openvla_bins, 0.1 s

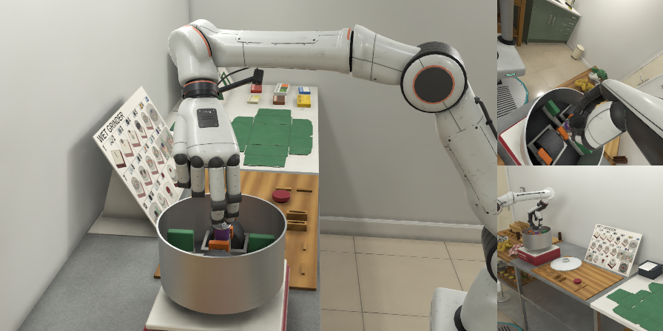R -51 75 1034, -2 91 41, 20 41 -89, 29, tips 21 41 177, 34 92 178, 8 91 177, -15 61 79, -31 59 72. Base. Camera 1541, 1 -91 -41

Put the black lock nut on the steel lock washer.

128 130 129 128 128 128 25 128 128 128 128 128 128 128 128 128 128 128 128 128 128 128 128 128 128
